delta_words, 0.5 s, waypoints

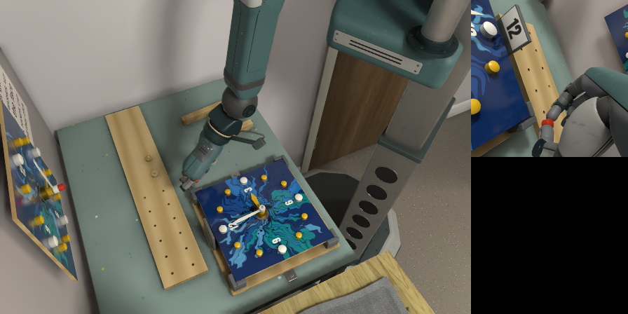R -102 777 508, -23 96 14, -63 -4 -78, 1, tips 18 35 106, 18 59 108, 7 44 68. Base. Camera 840, 0 80 60, 100 1 0

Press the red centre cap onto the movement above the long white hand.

R right 100 up 28 near 50 ccw 11 tipright 1 close 1t500501500i500499499m500500500 B500500500
